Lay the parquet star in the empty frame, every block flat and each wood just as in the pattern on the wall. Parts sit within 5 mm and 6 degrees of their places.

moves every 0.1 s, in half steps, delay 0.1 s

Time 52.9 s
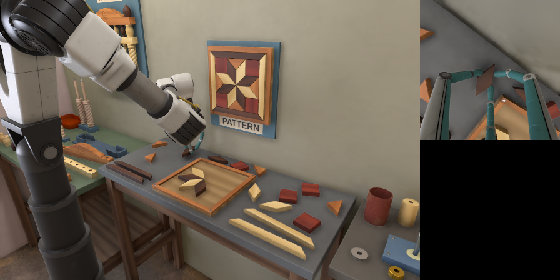C523 R473630535506599508584499445034t500474699i515509697m478515699e475566439

R544454399500478500500e567494407
R556468378500478500500e572494382
R561482364500476500500e567494366
R562492358499476502500e563488356
R561500360499476502500e554482356
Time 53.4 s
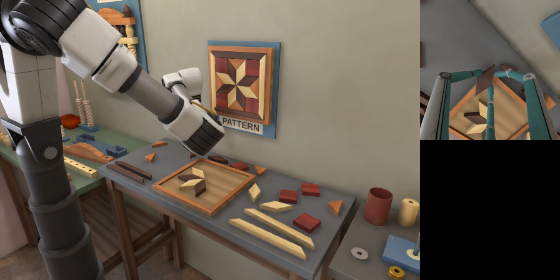C523 R483623515505599510591500458034t500474699i515509697m478515699e486565421

R557506367499478502500e548474362
R548510387498478499500
R536512413498478499500
R522510444498482499500m505490498
R510508469498486499500
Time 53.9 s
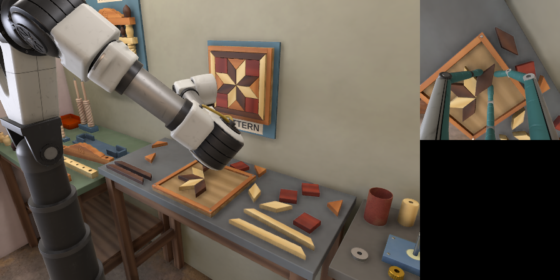C523 R493625492503599510596500472034t500474699i515509697m478515699e495561396

R503504486
hold
hold
hold
R497504501500498500500
R497512501
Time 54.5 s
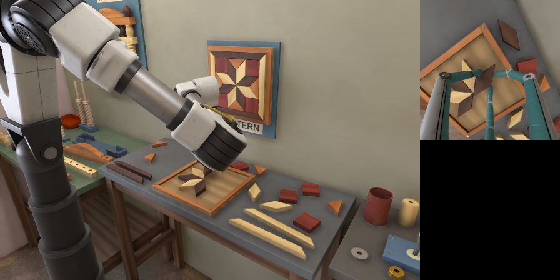C523 R494626490503599510597499477035t500474699i515509697m476514699e496560392

R496518500
R495522497
R493520496
R494516494
R493510496
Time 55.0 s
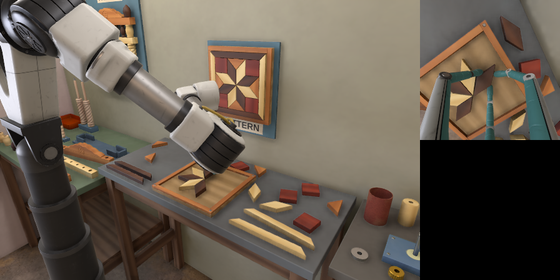C523 R494630489503600510597499477035t500474699i515509697m476514699e495561391

R495506497500498500500
hold
hold
hold
R498498499
hold
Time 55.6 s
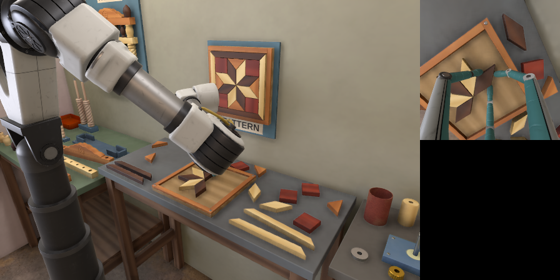C523 R493631489503600510598500478035t500474699i515509697m476514699e495562391

hold
R497500501t500503499m504496499
Rt500501500m500500501
Rt500499500i501501500m499500500
Rt500498500i502501500m498500500
R498500499t500497500i503502500m498500499
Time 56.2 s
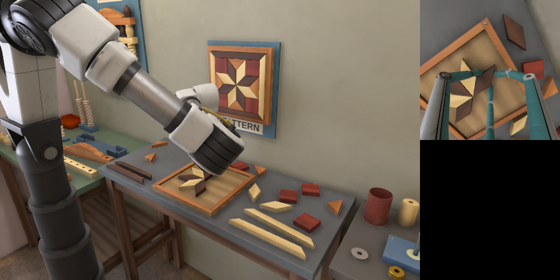C523 R493631489503600510598500478037t500472699i515510697m475515700e495562391

R498498499t500497500i503502500m497501500
R498494499t500494500i511506501m494503500
R498486499i511506502m496502500
R503472495i510505502
R508460489
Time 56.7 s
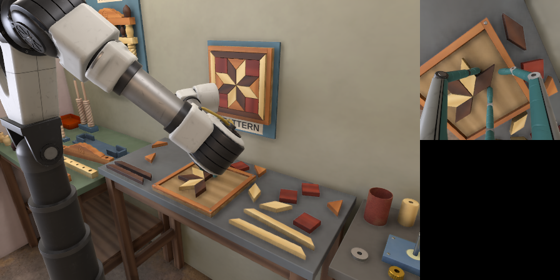C523 R493631489503600510598500478054t500465699i527516698m470517699e495562391

R524454472498500499500
R541458454497500501500
R561470435495502502500
R574482422495502502500e529448431
R582492413492502502500
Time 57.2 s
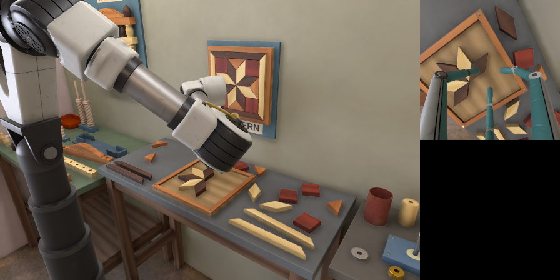C523 R500624482502600508598500478056t500465699i530517699m470517699e498557385

R587496408
R588500407492500502500
R589502408492502502500
R586508410
R581516414493502501500
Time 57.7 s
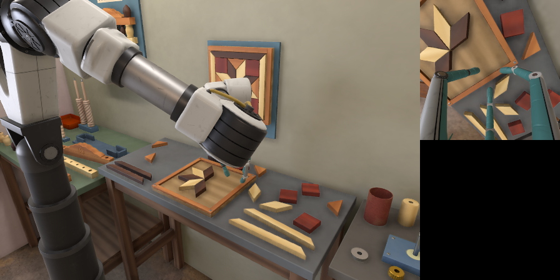C523 R517624464501600503597500477056t500465699i530517699m470517699e502547372

R567522427
R551524444496500500500
R532520463497500501500
R518512480
hold
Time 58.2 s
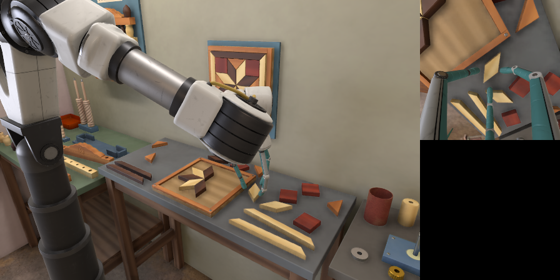C523 R529628451500600500597500477056t500465699i530517699m470517699e503541364

hold
R498498499
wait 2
R497506501
R497514501
R496524500
R496526500
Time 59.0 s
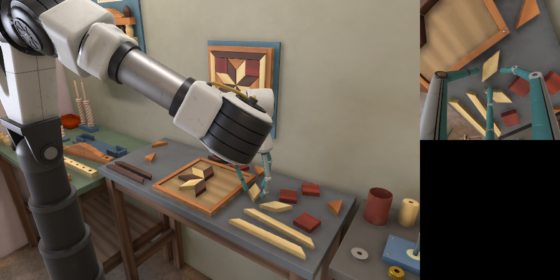C523 R530630451500600500597500477056t500465699i530517699m470517699e503542364

R496522500
R498516499
hold
hold
hold
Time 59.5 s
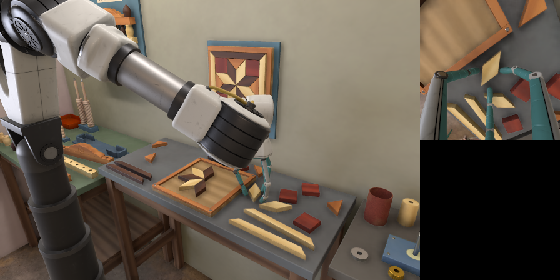C523 R530634451500600500597500477056t500465699i530517699m470517699e502544365

hold
Rt500502500i498499500m502499500
Rt500508500i493496500m507496500
Rt500501500i499499500m501499500
Rt500505499i493496499m507496499
Rt500501500i499499500m502499500
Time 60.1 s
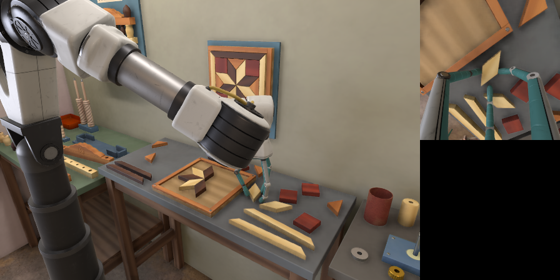C523 R530634451500600500597500477048t500469699i526515699m473515699e502544365

Rt500504500i497498500m504498500
Rt500499500m500500501
Rt500503500i494496499m505497499
Rt500505499i491495498m507496498
R496492500t500507499i492495498m508496498
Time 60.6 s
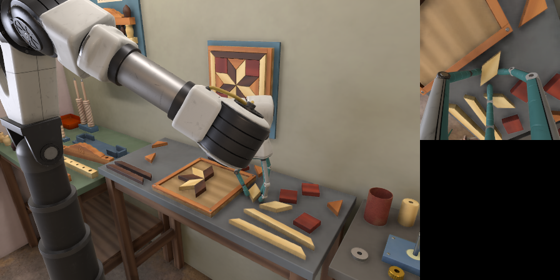C523 R530634451500600500597500477040t500471699i523514699m479512699e502544365

R496484500t500508499i493494498m506497499
R490468501500492500500i494492498
R482454504500482500500i494491498
R459444507498468499500
R435442515498460499500e511476492
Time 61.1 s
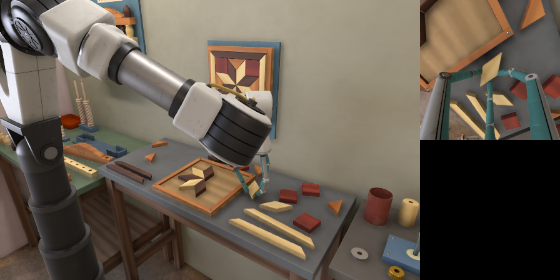C523 R528630451500600500598500482033t500473699i521515699m486508697e502542364

R408454523500454500500
R390468526500450500500t500507498i495490498
R380486528499448502500
R380500528499448502500
R397508526499450502500
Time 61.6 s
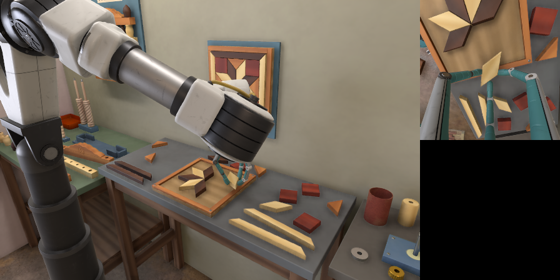C523 R511623456500600500599500513033t500473699i522514699m487508697e503541365

R419512519500452500500
R448512512500460500500
R468508508502470501500
R485504503502482501500
hold
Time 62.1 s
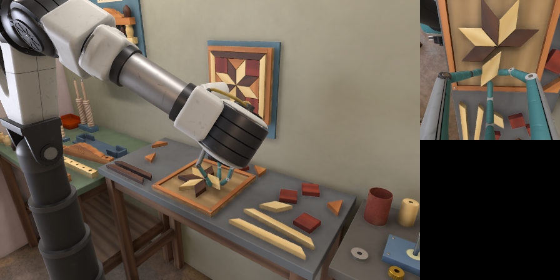C523 R498626459500600500592500540033t500473699i522514699m487508697e502546368

R496500500500496500500
hold
hold
hold
R498504499500494500500
R498510499500490500500
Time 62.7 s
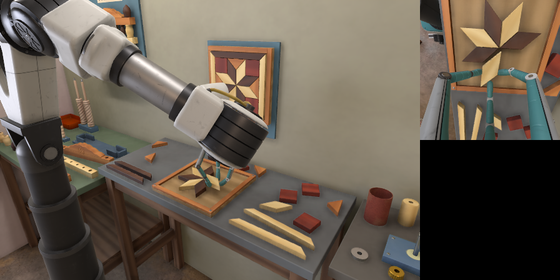C523 R497626459500600500591500542033t500473699i522514699m487508697e502546368

R497516501
R495520502
R494518503i495489498
R491516504
R492512502
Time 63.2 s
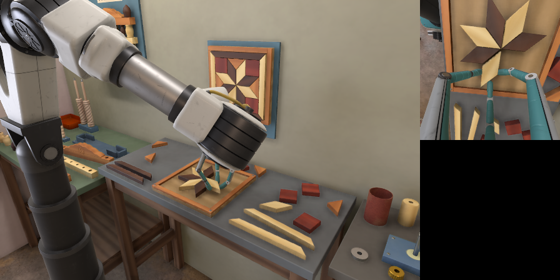C523 R497630459500600500589500546033t500473699i523514700m487508697e501547369

R494508503i492491497
hold
hold
hold
hold
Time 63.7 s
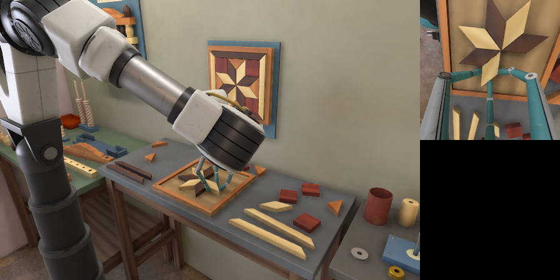C523 R497631460500600500589500546033t500473699i523513700m487508697e501548369

R496500498t500503500i496495499
R498502499t500501500i500500501
Rt500499500i501500500m499501500
Rt500499500i502501500m498501500
Rt500498500m497502500
Rt500497500i503501500m497502500
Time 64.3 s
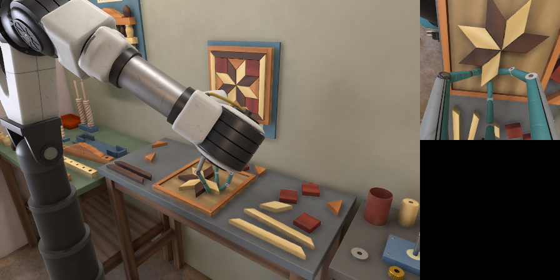C523 R497632460500600500589500546036t500471699i524515700m486509697e501548369

R496492500t500494500i504502500m490506501
R496484500t500496500m489506502
R497470501t500499500m490505502
R499458506499498497500
R501454523500490496500
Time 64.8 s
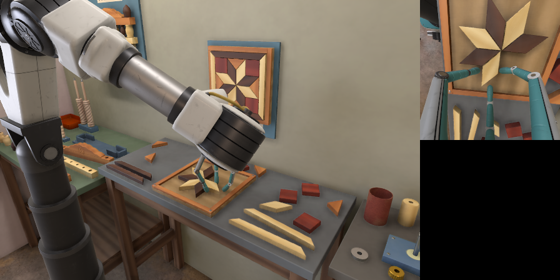C523 R497630460500600500589500546052t500466699i529517700m474515699e501548369

R500458546500484491500m499501500
R503470582499478486500
R506482610497476480500
R508492635496474477500e495538639
R510496649496472475500
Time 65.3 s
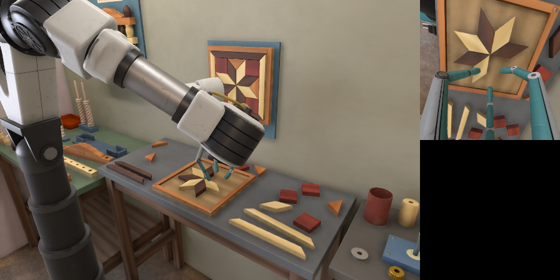C523 R498624470506600500584495555053t500467699i529517700m471517699e502550379

R509498655495472472500
R509500658495472472500
R509506655495474472500
R510512644494474474500
R508516623493474476500
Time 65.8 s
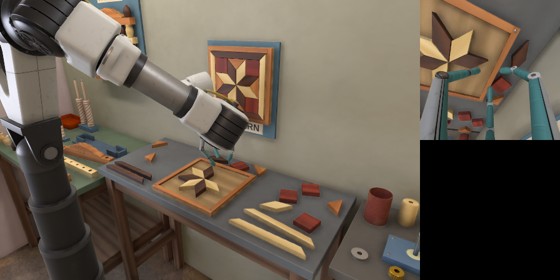C523 R502624499522597498571485569053t500467699i529517700m471517699e498556410

R505518594493474480500
R503514561495478488500
R501510532497484494500
Re502490513
R497502505
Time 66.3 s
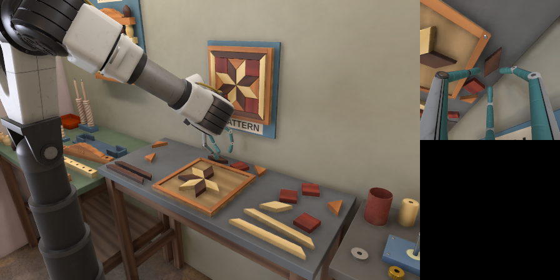C523 R504627517534594498557481580053t500467699i529517700m471517699e493555428

hold
hold
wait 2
R498500499
R501502498
R503508499
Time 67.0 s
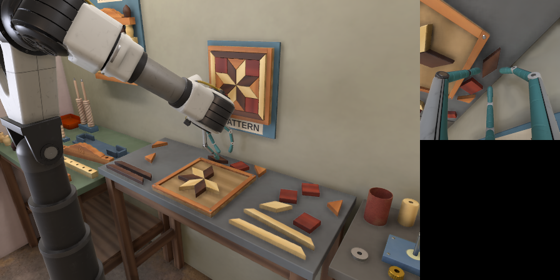C523 R504628518534594499556481581053t500467699i529517700m471517699e493554428

R503514499
R503520499
R500522500
R498520499
R498516499
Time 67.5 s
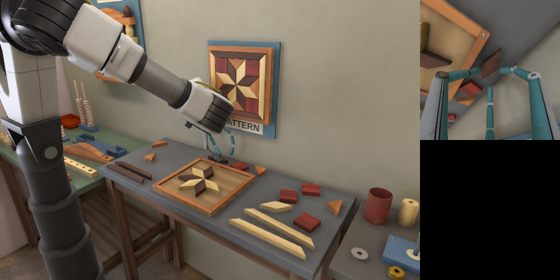C523 R505631518534594498556481581053t500467699i529517700m471517699e493555428

hold
hold
hold
hold
R494498499t500503500i497498499m502498500
R489498499t500505500i495497499m504497500
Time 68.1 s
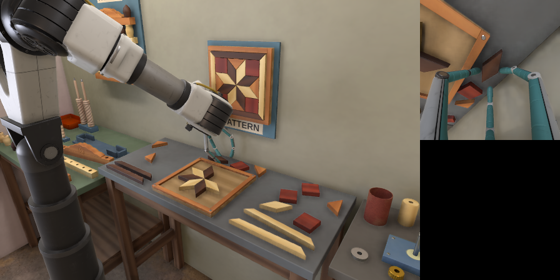C523 R505633518534594499556481581053t500467699i529517700m471517699e492556428

hold
Rt500505500i496497500m504498500
Rt500505500i496498500m504498500
R497496501t500503499i496497499m504498499
R497492501t500506498i491494497m507496498
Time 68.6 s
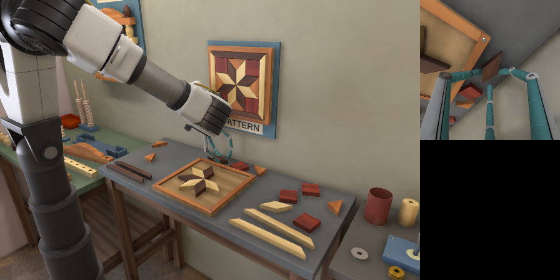C523 R504633517534594499556481581041t500473700i524515700m478513699e492556428

R498484499t500505498i492493497
R498468492498496499500t500507499i492493498m506497499
R497452480498494499500i493492498
R497442455498490499500
R497442430500486500500i494491498
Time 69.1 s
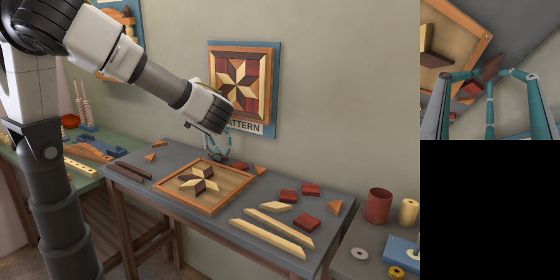C523 R504629516534594499554481582033t500474699i522515699m485509697e493555427

R498454399500484500500
R499468376502482501500e549480372
R498482362502482501500e546476358
R496492357502482501500e539470350
R497500359500484500500e529466352
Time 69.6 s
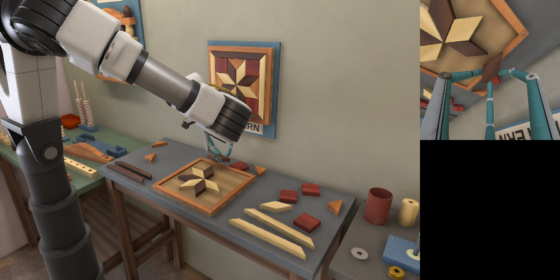C523 R504622496534594504545480587033t500474699i522515699m486508697e501552408

R496506366500484500500
R496510386498484499500
R496512411498484499500
R497510443497486501500i494490498
R497508469497490501500
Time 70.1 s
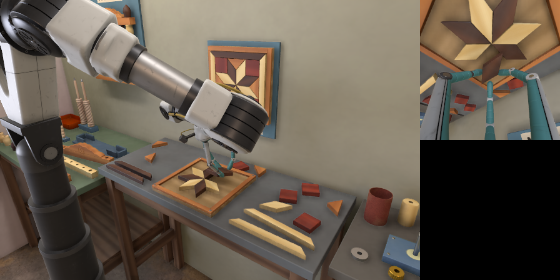C523 R504624473534594508535480592033t500474699i522515699m486508697e505546383

hold
hold
hold
hold
R503504499500496500500
R506512501500494500500
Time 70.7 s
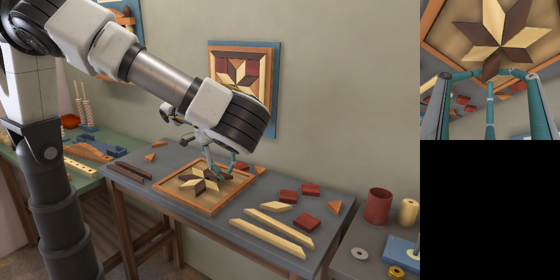C523 R504625471533594508532481593034t500474699i523514699m486508697e505545379

R504518500
R500522500
R496520500
R491516500
R493510501
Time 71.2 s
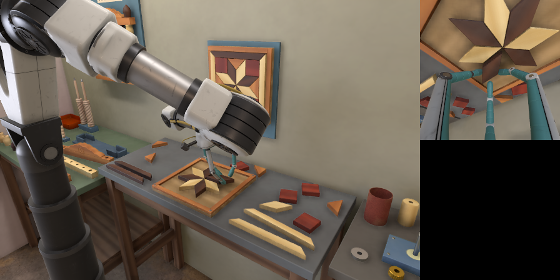C523 R505629471533594509529481594034t500474699i523514699m486508697e505545378

R494508499
R496504500501502498500
hold
hold
hold
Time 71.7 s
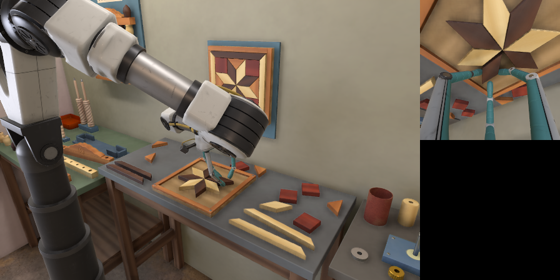C523 R504630471533594509530481594034t500474699i523514699m486508697e504546378

hold
Rt500503499i497495499
R498500499t500501500i500500501
Rt500499500i501500500m499501500
Rt500498500i501501500m498501500
Rt500497500i502501499m497502500
Rt500497500i502501500m497502500
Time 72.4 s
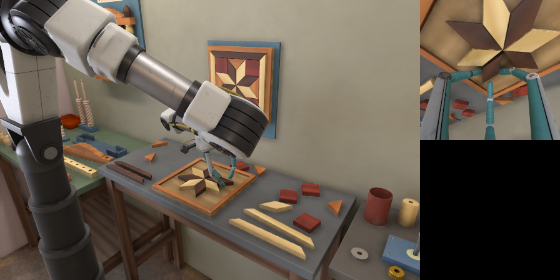C523 R504631471533594509530481593037t500471699i525516700m484509697e504546378

R496494500t500493500i506503500m488506501
R496486498t500495500i505501500m488506502
R502472496501508503500i503501500m490505502
R510462490504516505500m496503501
R528458474506526510500
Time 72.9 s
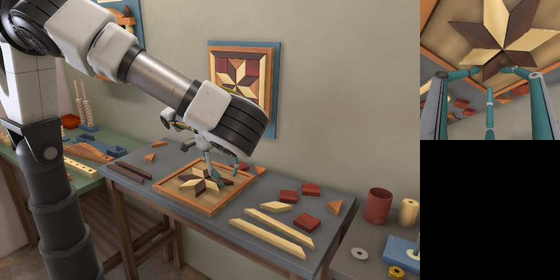C523 R505629470533594508532481593055t500465699i530518700m471516699e504546378

R545464456508534514500m499501500
R565474440507540520500
R580484425506542522500e514424424
R590490419504544525500
R594494415503544524500
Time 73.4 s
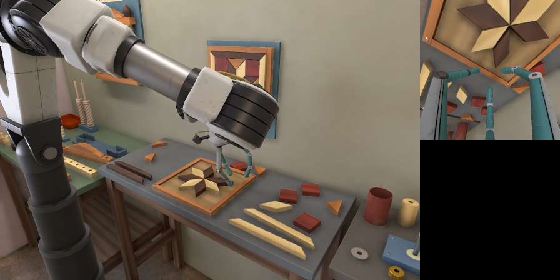C523 R515624460524597506554482582056t500465699i530518700m470517700e507537369

R595496413502544526500
R594500412500544525500
R593506414500544525500
R587512420499546522500
R573518433499546518500
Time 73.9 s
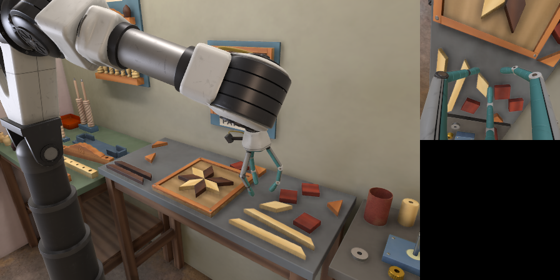C523 R532625443508600502578493562056t500465699i530518700m470517700e507525357

R557520447499544515500
R535516465498536508500
R518510480498526504500
R505506491499516502500
hold
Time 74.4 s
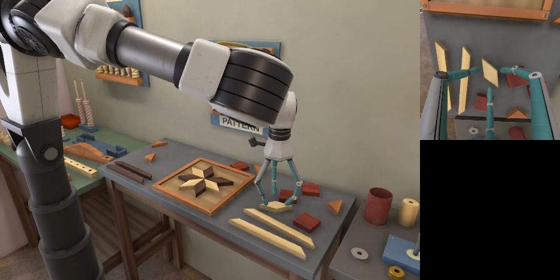C523 R541628435500600500591500541056t500465699i530518700m470517700e507522355

hold
hold
hold
R497506501
R497514501
R497522501
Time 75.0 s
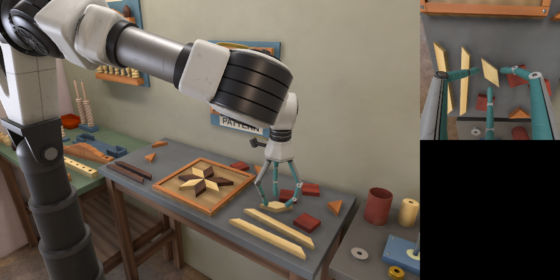C523 R541629434500600500592500539056t500465699i530518700m470517700e507523355

R497524501
R496522498
R498516499
R498508499
hold
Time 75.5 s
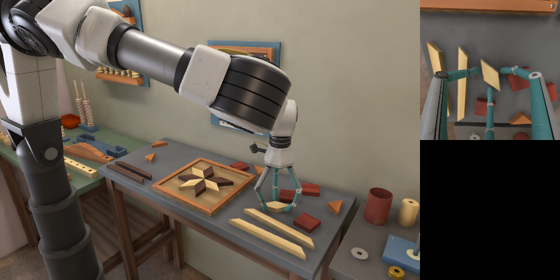C523 R541634434500600500592500539056t500465699i530518700m470517700e507525357

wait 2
Rt500503500i498498500m502498500
Rt500505500i496497500m504497500
Rt500505500i496497500
Rt500505500i496497500m505498500
Rt500505500i496497500m505498500
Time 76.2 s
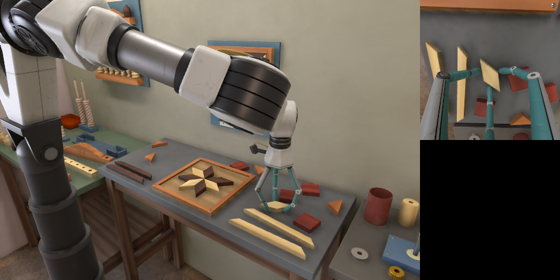C523 R541634435500600500592500539048t500470699i527515700m473515700e507525357

Rt500503499i495498499m505498499
Rt500505499i492496498m507496498
R497492501
R496484500t500505499i491495498m507497498
R492468507500494500500
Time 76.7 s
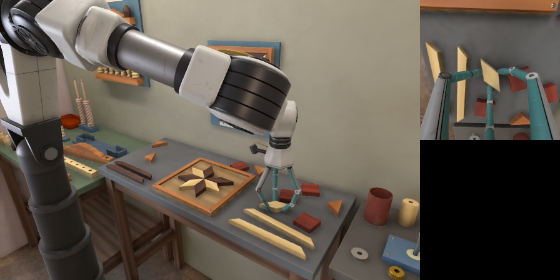C523 R541634435500600500592500539041t500474699i525514700m477512699e507525357

R483452514500488500500i492495498
R467442535500480500500m506499499
R448442554500474500500
R427454579500468500500e510512533
R411468595500466500500
